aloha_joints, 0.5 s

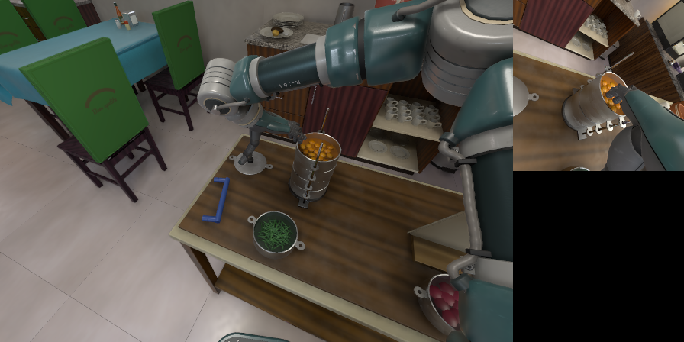R joints 120 4 -118 92 -86 93 -55, 525 24 228, -10 -8 -99, 66 -75 0, 96, tips 15 -33 110, 21 126 110, 4 127 111, -12 127 108, -30 122 87. Torso joints 663. Base. Head 7 49. Camera 131 9 601, 65 8 -75, 12 -99 0
[2.087, 0.073, -2.068, 1.607, -1.494, 1.624, -0.966, 1.00, 0.015, -0.033, 0.110, 0.021, 0.126, 0.110, 0.004, 0.127, 0.111, -0.012, 0.127, 0.108, -0.030, 0.122, 0.087, 0.663, 0.000, 0.000, 0.000, 0.119, 0.849]

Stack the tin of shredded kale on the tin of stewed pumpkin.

[2.003, 0.174, -2.078, 2.091, -1.748, 1.552, -0.771, 1.00, 0.015, -0.033, 0.110, 0.022, 0.126, 0.110, 0.004, 0.127, 0.112, -0.012, 0.126, 0.108, -0.030, 0.122, 0.087, 0.663, 0.000, 0.000, 0.000, 0.119, 0.849]
